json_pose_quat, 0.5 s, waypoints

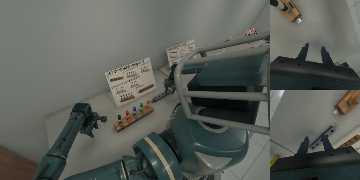R 380 -240 141, 0 0 -100, 55 83 0, 42. L 379 354 156, -1 -1 -100, -68 74 0, 42. Base. Camera -17 331 811, 59 -38 -71, -54 -84 0
{"right": {"position": [0.380, -0.240, 0.141], "rotation": [0.003, -0.289, -0.957, -0.002], "gripper": 0.042}, "left": {"position": [0.379, 0.354, 0.156], "rotation": [0.005, 0.363, -0.932, 0.003], "gripper": 0.042}, "base": [0.000, 0.000, 0.000]}

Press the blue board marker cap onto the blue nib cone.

{"left": {"position": [0.379, 0.362, 0.143], "rotation": [0.001, 0.374, -0.927, 0.002]}}
